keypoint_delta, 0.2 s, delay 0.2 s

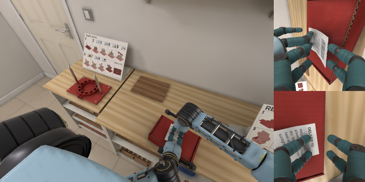R 228 596 286, 17 95 25, 56 -30 77, 31, tips 19 -24 131, 19 23 131, -19 23 131, -19 -23 131. L 168 575 199, 36 64 68, -29 77 -57, 30, tips 19 23 131, 19 -23 131, -19 -23 131, -19 23 131. Base. Head 35 48. Camera 695, 0 74 67, 100 0 0

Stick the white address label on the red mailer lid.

R500508500497503494505497505t499493502i500500500m500500500r500492501 L493501491501496502498503497i500500500m500500500r500500500 B500500500 E499500
